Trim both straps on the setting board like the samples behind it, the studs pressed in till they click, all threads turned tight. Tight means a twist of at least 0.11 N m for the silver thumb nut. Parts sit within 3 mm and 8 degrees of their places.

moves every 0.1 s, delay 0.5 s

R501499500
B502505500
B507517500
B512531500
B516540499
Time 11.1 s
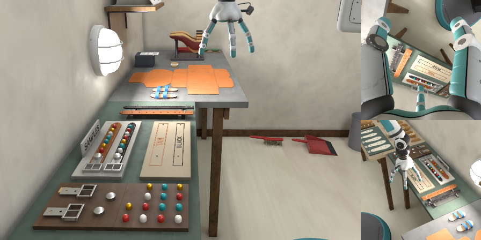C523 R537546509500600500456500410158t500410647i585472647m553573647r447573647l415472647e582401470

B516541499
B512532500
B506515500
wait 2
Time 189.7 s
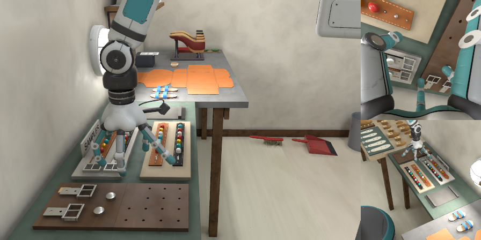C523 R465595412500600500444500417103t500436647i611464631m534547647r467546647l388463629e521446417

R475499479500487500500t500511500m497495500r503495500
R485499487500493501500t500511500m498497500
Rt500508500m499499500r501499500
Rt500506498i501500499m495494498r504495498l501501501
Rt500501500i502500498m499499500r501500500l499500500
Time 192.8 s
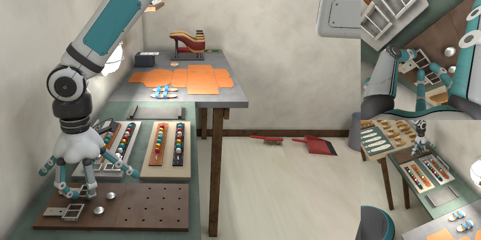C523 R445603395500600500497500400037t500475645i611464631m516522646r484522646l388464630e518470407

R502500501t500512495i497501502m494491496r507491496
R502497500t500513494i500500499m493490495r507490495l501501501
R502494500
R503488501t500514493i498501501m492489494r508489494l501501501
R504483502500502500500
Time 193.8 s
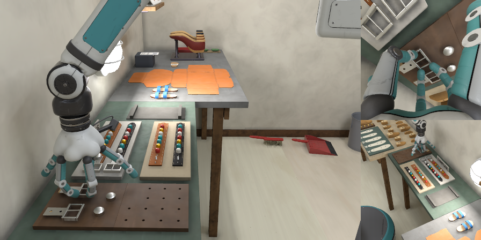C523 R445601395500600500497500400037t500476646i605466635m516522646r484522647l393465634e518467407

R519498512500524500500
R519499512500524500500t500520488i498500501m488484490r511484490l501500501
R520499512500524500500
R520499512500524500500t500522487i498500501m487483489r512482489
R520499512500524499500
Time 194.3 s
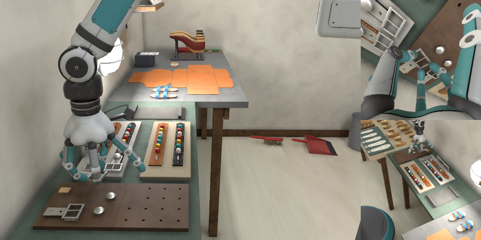C523 R451595399500600500469500405037t500476646i602467638m516522646r484522647l394466635e519456409

R519499512500524500500t500523486i498501501m487482488r513481488l501500501
R519500512500524500500
R519500512500524500500t500525485i498501501m486480487r514480487
R519499512500524500500
R520499512500523500500t500526483i498500501m485479486r515479486l501501500
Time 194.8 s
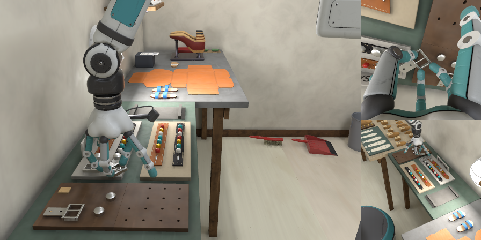C523 R461595405500600500430500429037t500476646i599468640m516522646r484523647l395466636e520449412

R520499512500524500500
R521500513500522500500t500528482i498501501m484478485r515478485l502501501
R522500514500518500500i498501501r516477485l506502504
R518499512500512500500t500529481m483477484r516477484
R510499506500506500500r517476484l507502504
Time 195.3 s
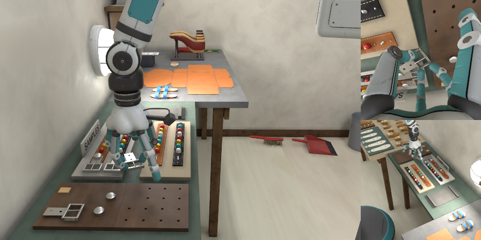C523 R471595412500600500406500467037t500476646i597469641m516522646r484523647l396466637e521444415

Rt500530480i498500501m483476483r517476483
hold
Rt500531479i498501501m482475482r518475482l503501502
R501502500t500532478i498501501m481474481r518474481
R502509500
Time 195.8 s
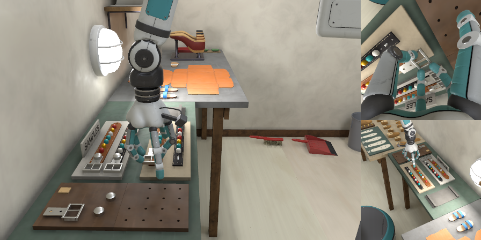C523 R481595419499600500400499502037t500476646i594469642m516522647r484523647l402468640e523439419

R502512499500499500500t500533476i498501501m481473480r519473480l502501501
R502509500
R501505500
R501504501t500534476i498500501l502500500
R501504500
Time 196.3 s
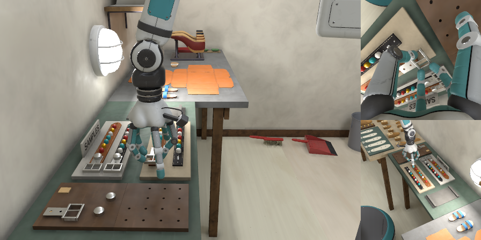C523 R481596419500600500400500503037t500476646i592470643m516522647r484523647l407470644e523440420

R501505500
R501504500
hold
hold
hold
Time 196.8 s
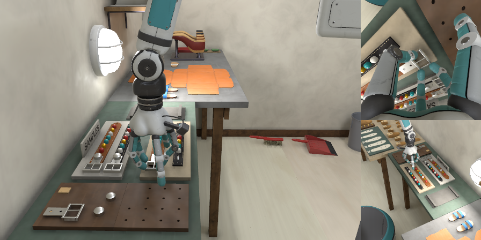C523 R482601419500600500400500503037t500476646i590471644m516522647r484523647l410471645e521444419

Rt500530479i502500499m482475482r517475482l498500499
R501498500t500515490i510497495m491487491r509486491l490497495
Rt500495499i520494488m501501498r499501498l482495490
Rt500488501i517495489m505507500r495506500l484495490
Rt500487502i512496491m506508501r494508501l488496491
Ri508497493l491497493
Rt500497501i506498495m502503501r498503501
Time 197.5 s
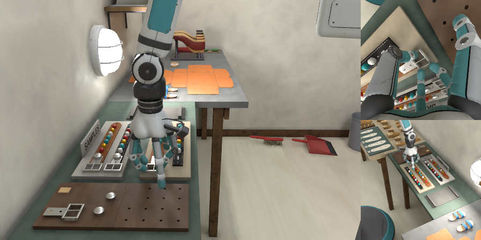C523 R482602419500600500400500503037t500476646i589471645m516522647r484523647l411471645e521445419

R502498500
R502494500t500501500
R501490500
R498487498
R495486495500498500500
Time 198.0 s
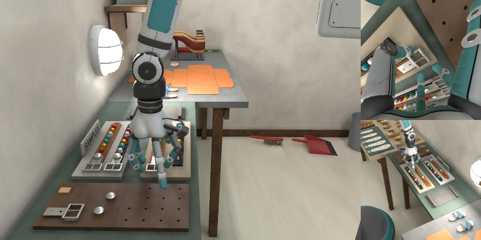C523 R481602419500600500400500502055t500464647i609464632m521529647r479529647l392465633e521445419

R489489488500491500500
R482492481500484500500
R479496478500478500500
R479498478500473500500
R479499478500471500500
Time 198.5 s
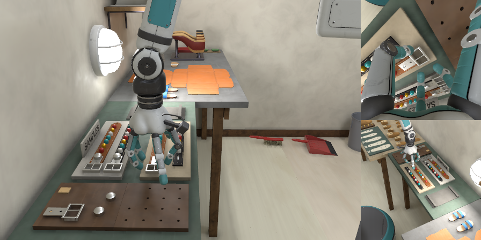C523 R481599418500600500400500503056t500464647i613463629m521529647r479529647l388464630e522442419

R479498478500471500500
R479499477500472500500
R479499477500472501500
R479499478499471501500
R479498478499471500500
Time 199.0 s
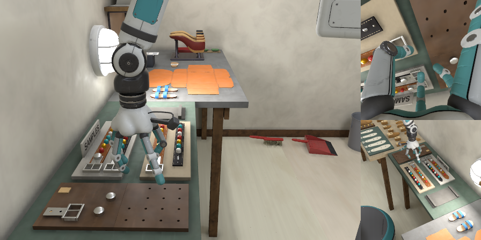C523 R472596408500600500404500470056t500464647i613463629m521529647r479529647l388464630e522444413

R479499478500472500500
R479499478500472501500
R479499478500471501500
R479498478500472500500
R478498477500477500500
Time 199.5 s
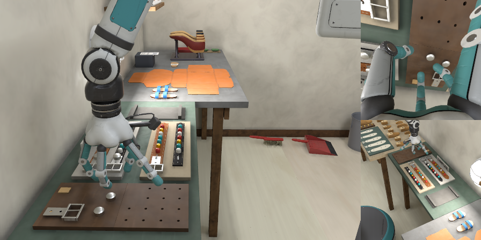C523 R460596396500600500433500425056t500464647i613463629m521529647r479529647l388464630e520451406

R479499477500483501500
R488499486500491501500
hold
hold
hold
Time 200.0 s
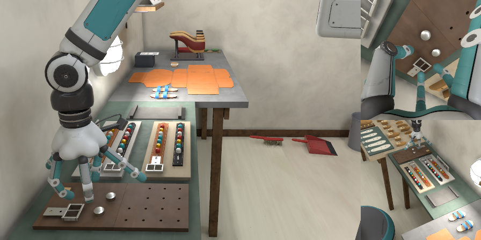C523 R448596384500600500481500402056t500464647i613463629m521529647r479529647l388464630e519462401

R502507500
R503514500
R504515501
R502510501
R502508501
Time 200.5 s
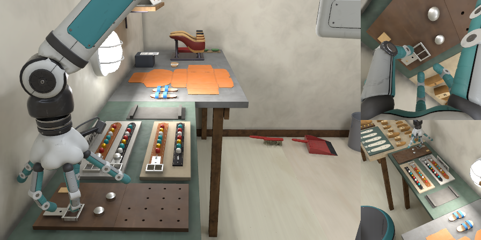C523 R442596377500600500497500400056t500464647i613463629m521529647r479529647l388464630e520469398

R501506500
R501503500
hold
hold
hold
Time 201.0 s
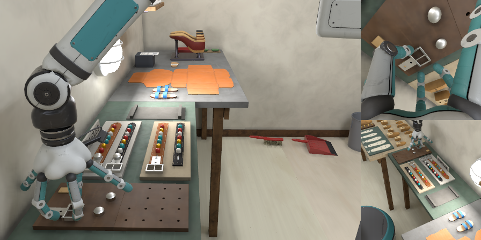C523 R443602377500600500497500400056t500464647i613463629m521529647r479529647l388464630e519474398

hold
Rt500502500m498498500r502498500
Rt500506500m496495500r504495500
Rt500509500m495492500r505492500
Rt500511500m494491500r505493500
Rt500506500m496495500
R502499501t500506497i499500501m496495497r503495497
Rt500509496i498501502m495493496r505492496l502501502
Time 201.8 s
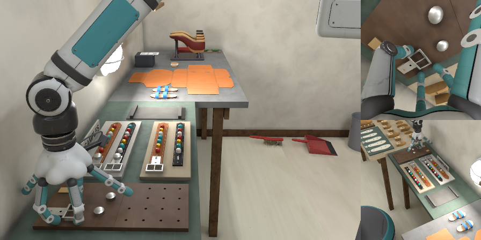C523 R443604377500600500497500400056t500464647i613463629m521529647r479529647l388464630e520476398

Rt500508497i497501502m495493497l504501504
Rt500508497i497501503m495493497r505492497l505502504
R502502501t500509497i497501502m495492497r506492497l505502504
R502503501t500510496i495501504m494491496r506491496l502501502
Ri497501503l503501502
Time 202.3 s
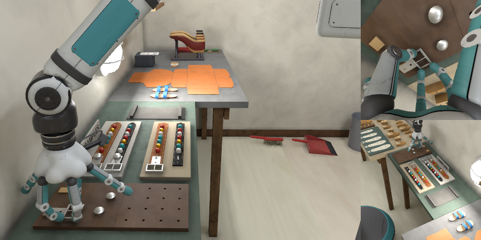C523 R442603377500600500497500400037t500474647i613463629m515522647r485522647l388464630e520476398

Rt500511495i496501503m493490495r507490495
R502502501t500512495m493489495r507489495l502500501
R502499501t500513494i499501501m492489494r508489494l502500502
R502496501t500514493i497501502m492488494r508488494l502501502
R502492501t500515492i497501502r509487493l504501503
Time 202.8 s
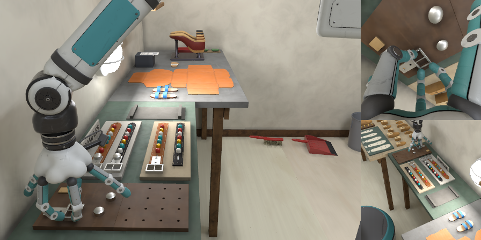C523 R442603377499600500497500400036t500475647i608465633m515522647r485522647l393466634e520476398

R503486501t500516492i497501502m491487493l501500500
R505483503500501500500i497501502m491486492r510486492l501500501
R510483507500505500500t500517491i497501502m490486492l502501501
R515485511500510500500t500518490i496501502m490485491r511485491l504501502
R520490515500516500500t500519490i496501502m489484491r511484491l501501501
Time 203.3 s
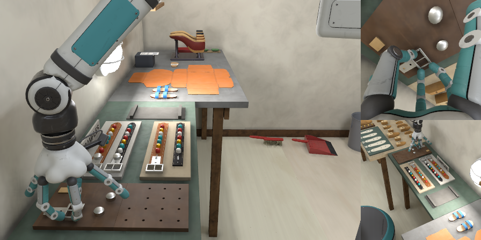C523 R442603377500600500497500400036t500475647i604466637m515522647r485521647l396466637e519474398

R524495518500520500500t500520489i497501502l503501502
R526498519500522500500t500521489i497501502m488483490r512483490l504501502
R527498519500523500500t500521488l502501501
R527499519500524500500t500522488i497501502m487482489r513482489l502501501
R527499520499524500500t500523487i497501502m487481488r513481488l503501502
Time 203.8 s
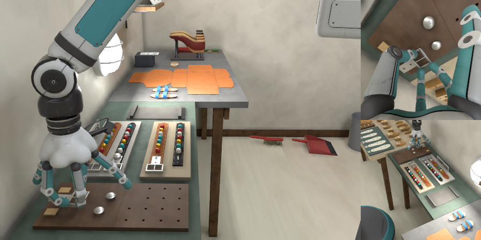C523 R446596380500600500489500401036t500475647i599468640m515522647r485521647l400467639e520464399

R527499520499523499500i497501502l505501503
R527499520500523499500t500524486i497501501m486480487r514480487
R527500520501523500500
R526500520500523500500i498501501l502501501
R527499519500524499500
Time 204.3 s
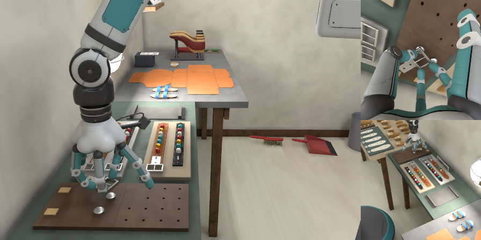C523 R459595390499600500450500414036t500475647i595469642m515522647r485521647l403469641e521451403

R527499519500524500500i498501501
R527500520500523500500l502501501
R526499520500523500500
R527499520500523500500
R527499520500522500500
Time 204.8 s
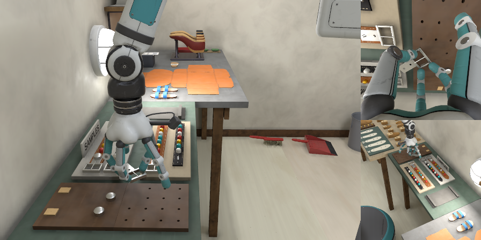C523 R474595402500600500415500447036t500475647i591470644m515522647r485521647l408470644e523442410

R527500520500518500500
R525500518500512500500
R516499511
R507499504
hold
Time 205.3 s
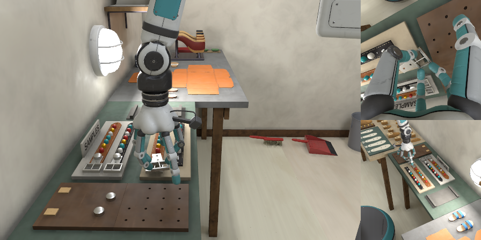C523 R487595411500600500401500484036t500475647i589471645m515522647r485521647l410471645e524437415

hold
R501505500
R501511499
R501510499
R501506500
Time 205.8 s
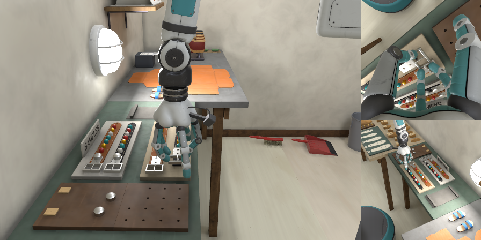C523 R496595419500600500400500503036t500475647i589471645m515522647r485521647l410471645e525435419

R501504500
R501504500
R501504500
R502504500
Rt500512493m493490494r508488492l501500500
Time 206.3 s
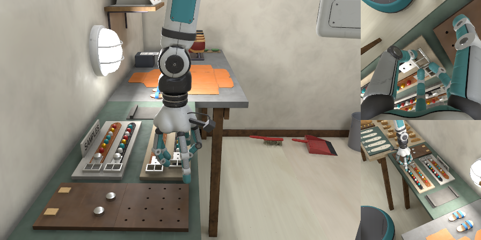C523 R496599418500600500400500503036t500475647i589471645m515522647r485521647l410471645e523438419

R501500501t500482511i519494488m508513509r493512508l482494488
R501499501
Ri517494489m507512507l485495490
Ri510497492l490497492
Ri507498494l493498494
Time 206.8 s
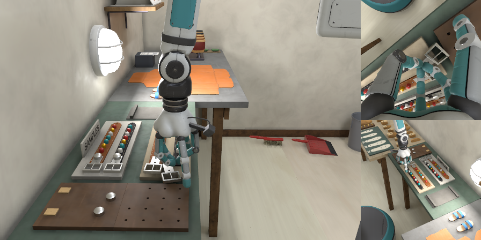C523 R496602418500600500400500503000t500495636i589471645m506506638r494506639l410471645e522440419

hold
hold
R500493498500498500500t500499500m501501500r499502500
R499487495500495500500t500495500m503504500r497504500
R497486489500493500500t500492500m505507500r495507500
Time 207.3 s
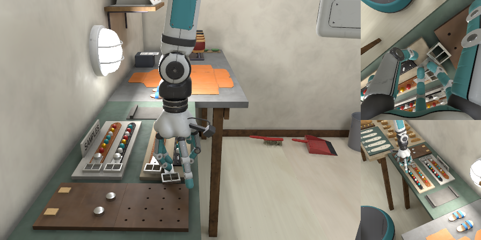C523 R496602418500600500400500503028t500477647i608465633m513518646r487518646l393465634e522441419

R495489484500492500500t500489500m506509500r494509500
R492493480500491500500t500491500m505508500r494508500
R492497480500491500500
R496498487m502503500
R500499495
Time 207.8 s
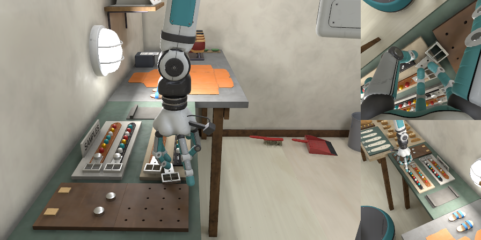C523 R496599417500600500400500499032t500476647i613464629m514519647r486519647l388464629e523438418

hold
R501499501
hold
hold
R501505500502499500500
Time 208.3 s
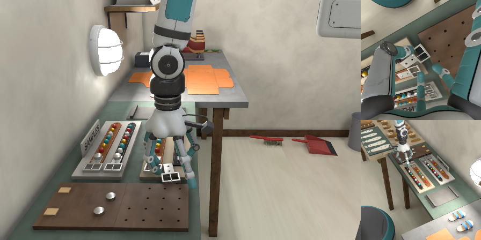C523 R492596408500600500401500486056t500464647i613464629m521529647r479529647l388464629e524437412

R501510500503499500500
R501512500504499500500
R500510500
R501508500502500501500
R501506501
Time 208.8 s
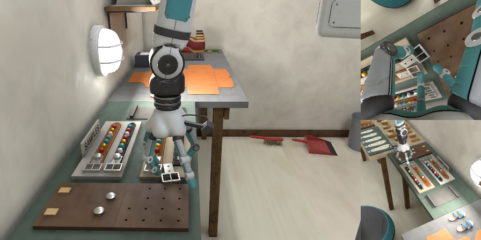C523 R492597408500600501401500485056t500464647i613464629m521529647r479529647l388464629e524438411

R502503501500500500500
hold
hold
Rt500502500m499498500r501499500
Rt500505500m497496500r503496500
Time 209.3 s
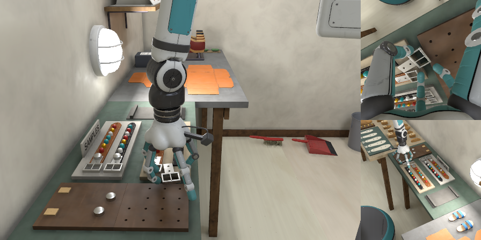C523 R492603408500600506401501484056t500464647i613464629m521529647r479529647l388464629e523442409

Rt500509500m495493500r505493500
Rt500511500m494491500r506491500
Rt500505499i499500501m498496499r502497499
Rt500504497i497501503m498497498r502497498l502500502
Rt500508496m496494497r504494497
Ri495501504m495494498r504494498l503501503
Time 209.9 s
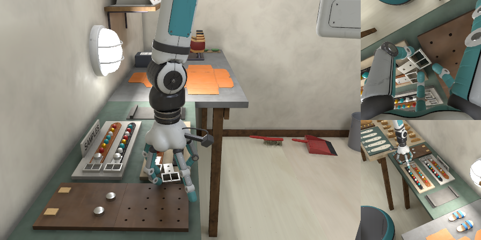C523 R492603408500600506401501484048t500468647i613464629m519526647r481526647l388464629e522443409

Rt500507498i496501504m495494498r505494498l505502504
R501501500t500508497i496501503m495493497r505493497l505502504
R501503501t500509497i497501503m494493497
Rt500510496i498501501m494492496r506492496l503501502
Ri498501501m493491496l502501502
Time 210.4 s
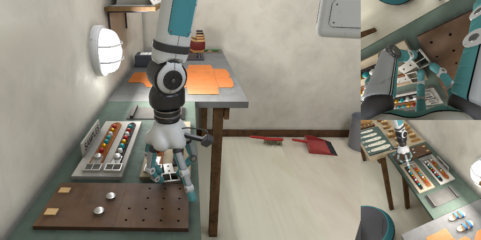C523 R492603408500600506401501484037t500475645i610464631m516522646r484522646l389464631e522443409

R502501501t500511495i501500499m493491495r507491496l502501502
R502499500
R502497500t500513494i505498496m492489494r508490495l502500502
R502495501
R501492501499500500500t500515493i502499498m491488493r509489493l502500501
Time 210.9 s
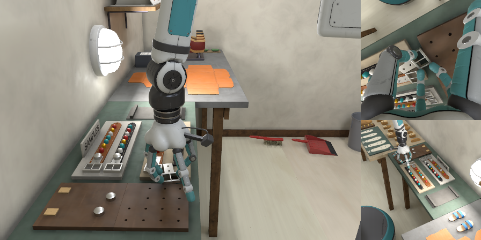C523 R492603408500600506401501484037t500475646i606466635m516522646r484522646l395466635e522443409

R501491501498501500500r509488493l499500499
R502488504497503500500t500516492m490487493
R504486509497505501500t500517491m490486492r510487492l501501501
R507489515498507501500
R508493519498509500500t500519490i503499498m489485491r511486491
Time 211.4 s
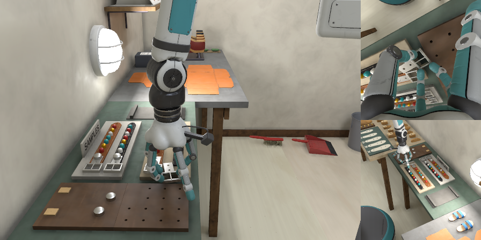C523 R492602408500600506401501484036t500475646i606466636m516521647r484521647l396466637e523442409

R509497520498510500500
R508499518499508500500t500520489i502499498m488484490r512484490
R506499511500505500500
R502499504t500522488m487483489r513483489l501500500
Rt500523487i497501502m487482489
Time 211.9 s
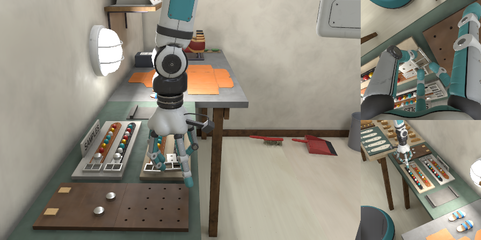C523 R494596413500600501400500493036t500475646i603467638m516521647r484521647l398467638e524437414

Ri495502503m486482488r513482488l502500501
R502500500t500524486m486481488r514481488l504501502
R502505500t500525485i495502503m485480487r514481487
R502510500i496501503r515480487
R501510500t500526484i496501502m485479486r515480486l502501501
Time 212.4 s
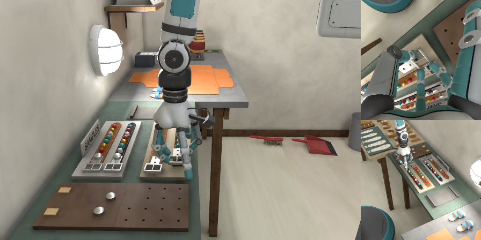C523 R496596419500600500400500503036t500475646i604466636m516521647r484521647l399468639e525435419

R501506500
R501504500t500528483i497501501m484478485r516479485l502501501
R501504500
R501504501t500529481i499501501m483477484r517477484l502501501
R501503501
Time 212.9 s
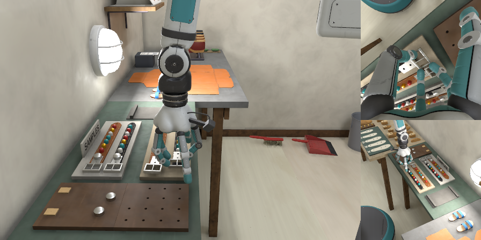C523 R496600418500600500400500503036t500475646i597468641m516521647r484521647l404469641e523439419

R502502500t500530480i498501501m482476483r517476483l502500501
hold
Rt500531479i498500501m481475482r518475482l502500502
Rt500532478i499500501m481474481r519475481
Rl502501501
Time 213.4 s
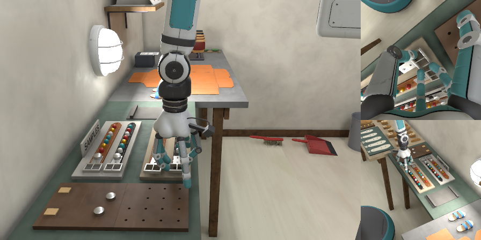C523 R496602419500600500400500503036t500475646i594470642m516521647r484521647l406470642e522441419

R501499501t500524485i505499498m486481487r514481487l496499498
Rt500506496i513496492m496494496r504495496l488496492
Rt500493500i513496492m503504499r497504499l481494487
R501498500t500491501i512496491m504506500r496506500l483495487
Rt500490502i511496491m505507501r495507501
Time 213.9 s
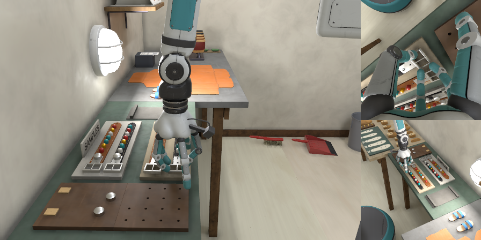C523 R496603418500600500400500503036t500475646i592470644m516522647r484522647l407470644e522441419

Rt500495501m503505501r497504501
Rm501502500
R501498500t500501500
R501495500
R501491501
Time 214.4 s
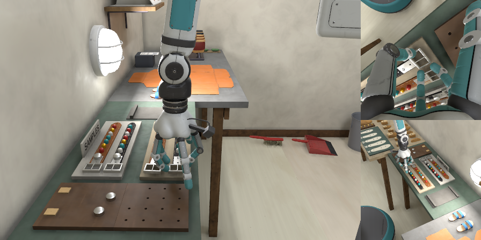C523 R496602418500600500400500503048t500467646i608465634m519526646r481526646l389464631e522441419

R500488503
R498488507
R492490515
R487492524
R481493533
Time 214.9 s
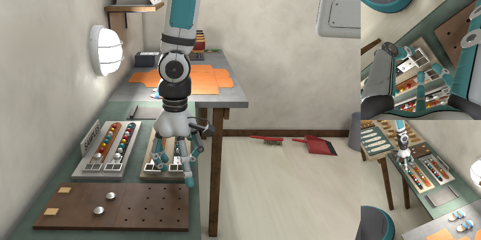C523 R496601418500600500400500503052t500467647i613463629m520528646r480527646l387464629e523439419

R478495538
R479496537
R484497530
R491497517
R498498506
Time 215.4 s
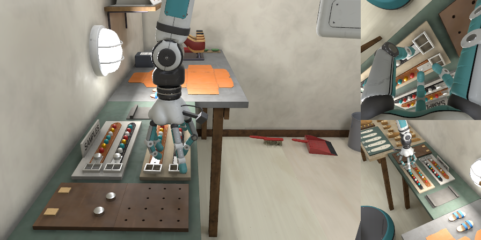C523 R490596428500600500400500503052t500467647i613463629m520528646r480527646l387464629e524437426

hold
hold
Rt500503500i496502504m499499501r501500501l504501504
Rt500518500i481507515m496495502r504496502l517507514
Rt500537496i448520527m496496506r505496506l554522527
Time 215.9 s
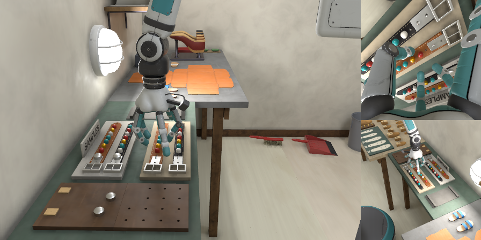C523 R483595441500600499400500503052t500467647i613463629m520528646r480527646l387464629e524439434

Rt500550486i426528524m495495508r506495508l575530524
Rt500542484i430526513m496496506r505496506l570528513
Ri456516503
Ri478508498m498497500r503498500
Rt500502498i491503498r502498499l509503498
